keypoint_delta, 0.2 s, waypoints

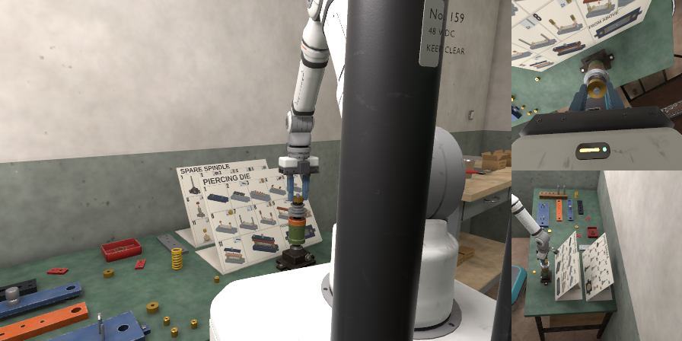R 129 244 912, 0 100 0, 96 0 29, 35. Base. Camera 462, 0 18 98, 100 0 0

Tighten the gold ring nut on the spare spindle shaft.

R500499500486500496514500505
